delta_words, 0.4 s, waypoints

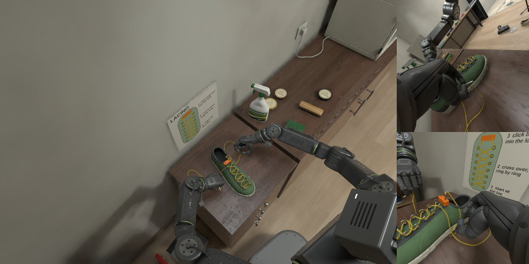R 83 1187 556, -40 77 -49, -89 -21 40, 5, tips 14 27 91, 15 52 92, 5 37 62, -9 34 55, -18 33 50. L -26 1195 393, 17 98 13, -90 20 -38, 0, tips 15 -32 91, 16 -44 92, 5 -37 57, -8 -35 51, -18 -34 46. Base. Camera 1295, -9 86 50, 99 10 0

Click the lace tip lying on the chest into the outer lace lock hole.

R right 0 close 1t500500500i500500500m500500500r500500500l501500499 L left 14 up 45 away 39 tipaway 18 cw 8 tipleft 2t501496498i501505497m500499498r500499498l500500499 B500500500
